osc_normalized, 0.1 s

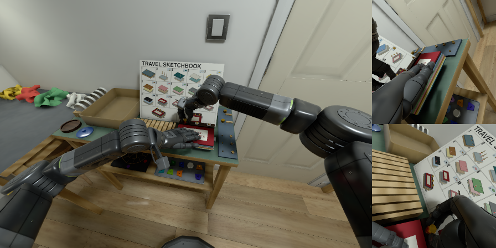R 602 43 878, 0 6 -100, 77 64 4, 9, tips 8 35 123, 25 58 125, 6 61 125, -10 42 56, -22 42 51. L 453 56 832, 9 -8 -99, -67 73 -12, 30, tips 56 -104 75, 27 -143 97, 4 -153 102, -18 -145 98, -40 -123 85. Base. Head 4 33. Camera 172 7 1256, 73 6 -68, 7 -100 -1

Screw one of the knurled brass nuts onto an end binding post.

[0.000, 0.000, 0.000, -0.007, 0.000, 0.018, 0.79, 0.000, 0.000, 0.000, 0.000, 0.000, 0.000, 0.000, 0.000, 0.000, 0.000, 0.000, 0.000, 0.000, 0.000, 0.000, 0.000, 0.000, 0.000, 0.000, 0.000, 0.000, 0.69, 0.000, 0.000, 0.000, 0.000, 0.000, 0.000, 0.000, 0.000, 0.000, 0.000, 0.000, 0.000, 0.000, 0.000, 0.000, 0.000, 0.000, 0.000, 0.000, 0.000]
